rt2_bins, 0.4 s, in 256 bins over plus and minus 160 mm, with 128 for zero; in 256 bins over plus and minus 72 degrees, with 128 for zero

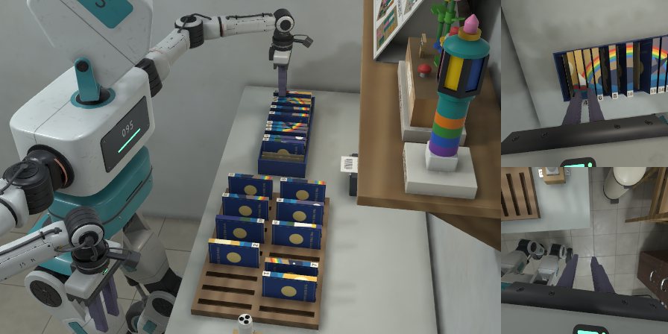R 270 -350 181, 0 0 -100, 0 -100 0, 32. L 289 731 117, 1 1 -100, 21 -98 -1, 14. Base. Camera 841 -971 1191, -29 73 -62, 93 36 -1

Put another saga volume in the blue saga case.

0 128 128 128 128 128 128 191 128 128 125 128 128 128 197 128 128 128
